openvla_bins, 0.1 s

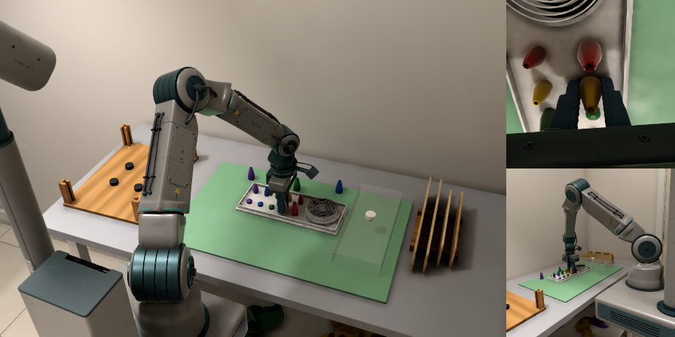R 87 107 1530, 4 81 58, -37 55 -75, 21. Base. Camera 1026, -4 -81 -59

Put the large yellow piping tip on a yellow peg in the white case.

128 128 128 128 128 128 27 128 128 128
